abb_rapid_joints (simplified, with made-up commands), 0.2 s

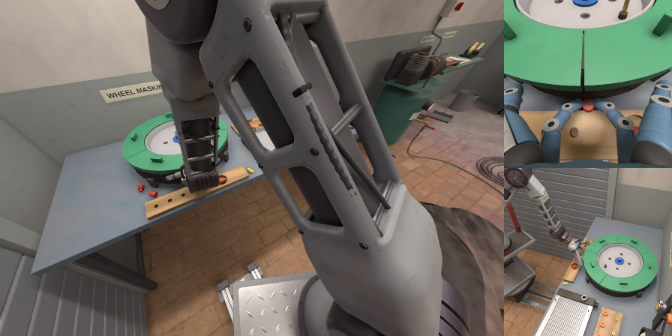R joints -42 36 129 -156 34 -98, 775 354 55, 68 30 -67, 40 -92 0, 126, tips 18 -96 133, 18 99 132, -18 16 149, -18 -16 149. Torso joints 379. Base. Camera 303 181 551, 69 -8 -72, -11 -99 0
MoveAbsJ [-41.9,36.4,129.0,-155.7,34.5,-97.8], v10, fine, tool0;
g_MoveTo 126.1;
Set_thumb [18.4,-96.2,132.7];
Set_index [18.4,99.3,132.2];
Set_middle [-18.4,16.2,149.0];
Set_ring [-18.4,-16.4,149.4];
Set_torso [379.2];
Set_base [0.0,0.0,0.0];

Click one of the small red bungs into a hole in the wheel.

MoveAbsJ [-41.9,36.6,128.9,-155.8,34.6,-97.8], v10, fine, tool0;
Set_thumb [18.4,-97.0,132.2];
Set_index [18.4,98.7,132.8];
Set_middle [-18.4,-1.1,143.2];
Set_ring [-18.4,1.1,143.6];
Set_base [0.2,0.1,0.0];
